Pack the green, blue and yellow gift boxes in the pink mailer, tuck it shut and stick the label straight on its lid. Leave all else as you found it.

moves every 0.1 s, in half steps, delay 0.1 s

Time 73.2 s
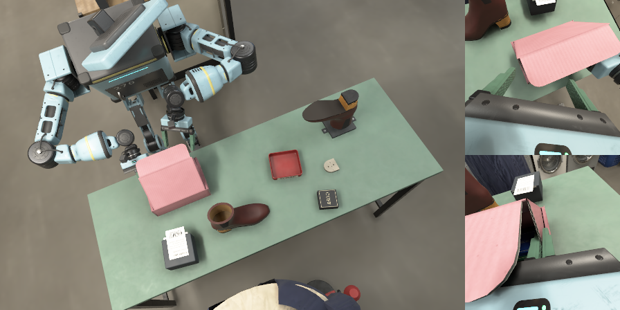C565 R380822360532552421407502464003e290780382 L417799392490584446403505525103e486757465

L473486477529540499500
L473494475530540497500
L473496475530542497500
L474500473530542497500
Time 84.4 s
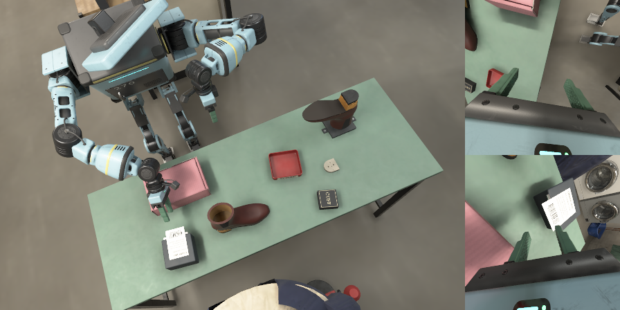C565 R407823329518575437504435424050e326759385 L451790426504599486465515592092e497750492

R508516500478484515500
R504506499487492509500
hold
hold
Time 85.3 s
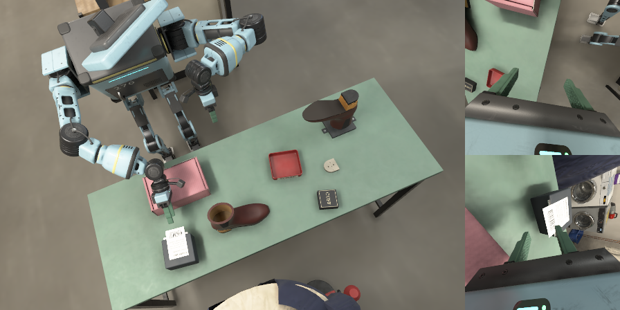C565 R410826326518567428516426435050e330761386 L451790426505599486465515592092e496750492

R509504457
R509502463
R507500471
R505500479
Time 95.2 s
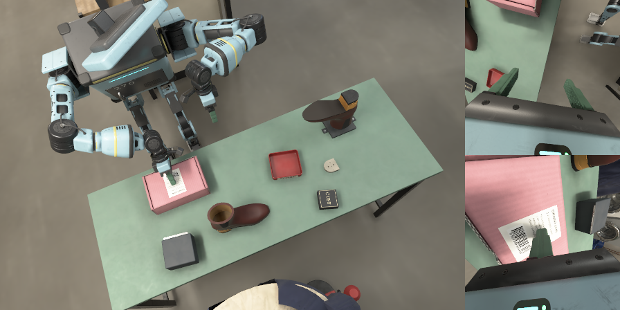C565 R407828365521583448530444423000e325752386 L451790426505599486465515592092e496750492

R499494506
R497486512
R494482517
R489490526
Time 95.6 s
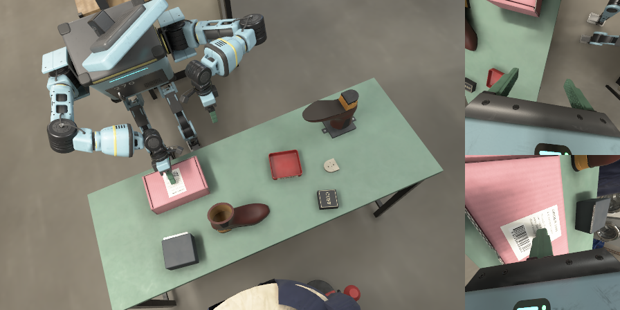C565 R407826367520583449531445422000e325751386 L451790426505599486465515592092e496750492

R488500532
R489508528
R492514523
R495518513e502500500
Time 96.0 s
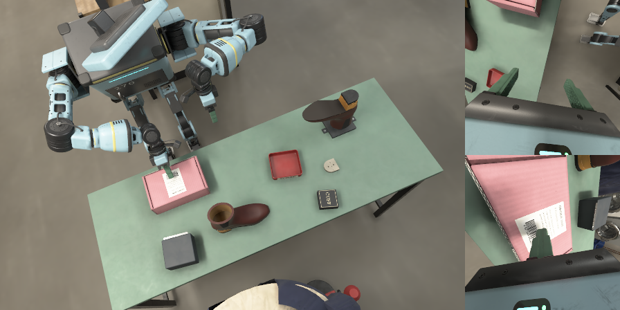C565 R405826372521583449530445422000e324749386 L451790426505599486465515592092e496750492

R499516506
hold
hold
hold
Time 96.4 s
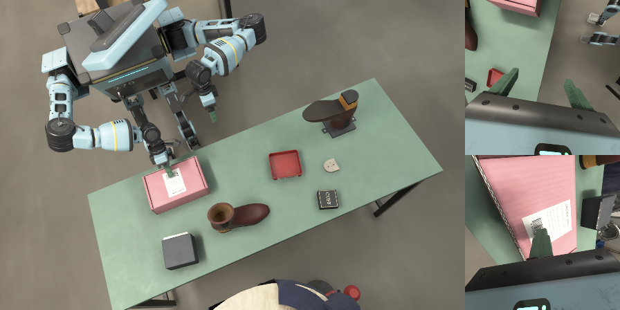C565 R404828374520583448530444423000e324750386 L451790426505599486465515592092e496750492

R501488502
R501470504502498500540
R498446510502500500540
R492430516500500500540
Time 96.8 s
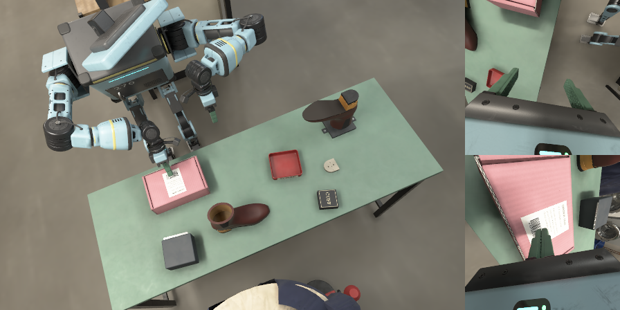C565 R404824375520584449531445422008e324748386 L451790426505599486465515592092e496750492

R491420520500500500540
R490420524500500500540e482448514
R492428523500500500540
R494444517500500500532
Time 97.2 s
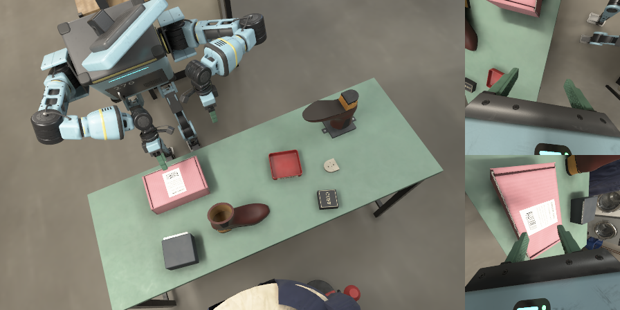C565 R402807380521583449531445423065e320738388 L451790426505599486465515592092e496750492

R498470510
hold
R500500500
hold
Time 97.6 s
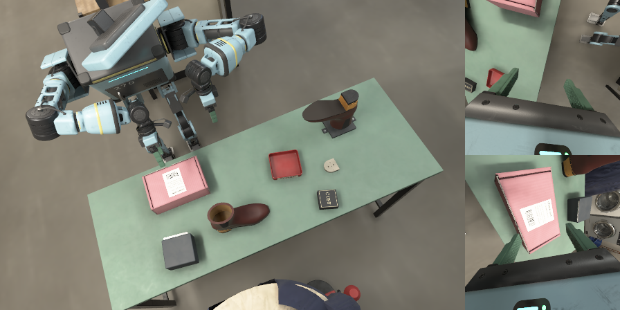C565 R401801381521583449531445422090e318734389 L451790426505599486465515592092e496749492

hold
hold
hold
hold
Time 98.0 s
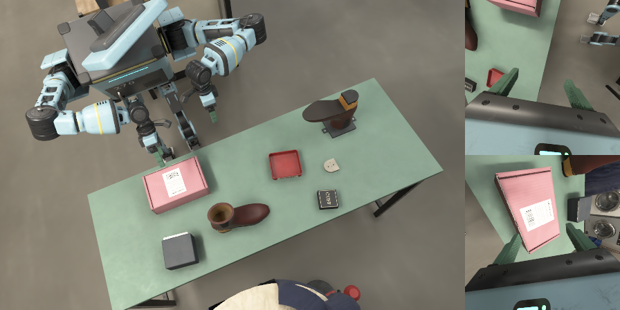C565 R401801381521583449531445423090e318734389 L451790426505599486465515592092e496749492

hold
hold
hold
hold
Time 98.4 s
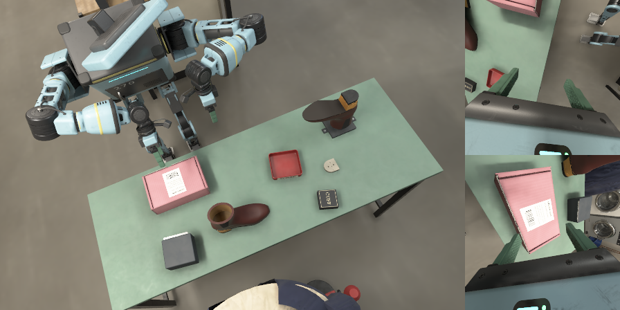C565 R401801381521583449531445423090e318734389 L451790426505599486465515592092e496749492

done
